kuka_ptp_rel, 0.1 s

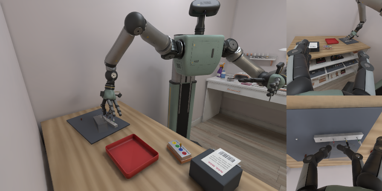R joints 124 43 103 117 56 -11 75, 171 -674 66, 25 -23 -94, 81 59 7, 13, tips 0 -16 145, 23 103 129, 0 14 147, -23 102 129. L joints 27 44 -21 112 -57 31 143, 479 49 267, 0 -100 -7, -100 -1 6, 126, tips 0 76 145, 23 -74 147, 0 -74 147, -23 -74 147. Torso joints 692. Base. Camera 988 -640 453, -92 23 -33, 25 97 -1

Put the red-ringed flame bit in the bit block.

R: PTP_REL {A1 -0.16, A2 0.21, A3 0.44, A4 -0.14, A5 -0.27, A6 -0.22, A7 0.04}
R: GRIP(12.7)
